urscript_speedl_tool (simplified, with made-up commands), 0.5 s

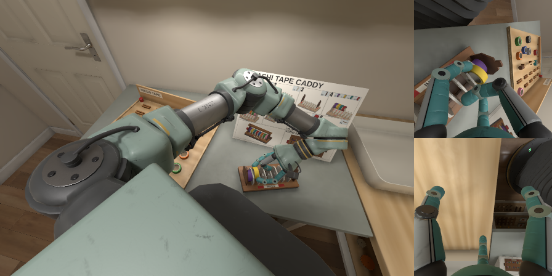R 534 444 -178, 0 100 0, -75 0 66, 142, tips 0 -82 147, 71 41 147, -71 41 147. L 173 516 260, -72 69 -7, -69 -73 -7, 43, tips 0 -28 102, 28 -15 148, -26 -14 147. Base. Head 42 52. Camera 594, 0 78 62, 100 0 0

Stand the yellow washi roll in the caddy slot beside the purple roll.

right: speedl(in_tool([0.000, 0.000, 0.000, 0.00, 0.00, 0.00]), a=5)
right: rq_move(0)
right: set_thumb([0.000, 0.000, 0.000])
right: set_index([0.000, 0.000, 0.000])
right: set_middle([0.000, 0.000, 0.000])
left: speedl(in_tool([-0.001, -0.013, 0.010, -0.09, -0.01, 0.00]), a=5)
left: rq_move(204)
left: set_thumb([0.000, 0.000, 0.000])
left: set_index([0.000, 0.000, 0.000])
left: set_middle([0.000, 0.000, 0.000])
set_base([0.000, 0.000, 0.000])
set_head([0.00, 0.00])
